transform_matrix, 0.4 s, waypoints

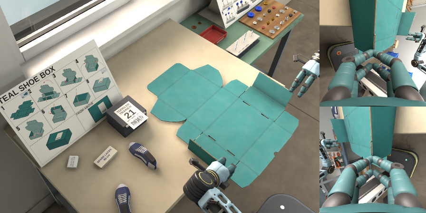R 358 -238 875, 0 77 -64, 0 -64 -77, 0, tips 18 -3 131, 19 4 130, -19 7 131, -19 -5 131. L 356 236 874, 0 -77 -64, 0 -64 77, 0, tips 18 3 130, 19 -4 129, -19 -7 131, -19 5 131. Base. Camera 176 762 1866, 42 -45 -79, -73 -69 1
right matrix: 1.000 0.003 0.002 0.358 0.000 -0.636 0.772 -0.238 0.004 -0.772 -0.636 0.875; gripper: 0.000; thumb: 0.018 -0.003 0.131; index: 0.019 0.004 0.130; middle: -0.019 0.007 0.131; ring: -0.019 -0.005 0.131
left matrix: 1.000 0.004 0.004 0.356 0.006 -0.637 -0.771 0.236 0.000 0.771 -0.637 0.874; gripper: 0.000; thumb: 0.018 0.003 0.130; index: 0.019 -0.004 0.129; middle: -0.019 -0.007 0.131; ring: -0.019 0.005 0.131
base: 0.000 0.000 0.000

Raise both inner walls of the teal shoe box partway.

right matrix: 1.000 0.001 0.001 0.359 0.000 -0.757 0.654 -0.199 0.001 -0.654 -0.757 0.874; thumb: 0.018 0.002 0.129; index: 0.019 -0.002 0.127; middle: -0.019 -0.002 0.127; ring: -0.019 0.004 0.127
left matrix: 1.000 0.003 0.004 0.357 0.005 -0.758 -0.652 0.198 0.001 0.652 -0.758 0.873; thumb: 0.019 0.000 0.129; index: 0.019 0.000 0.127; middle: -0.019 0.001 0.127; ring: -0.019 -0.004 0.127
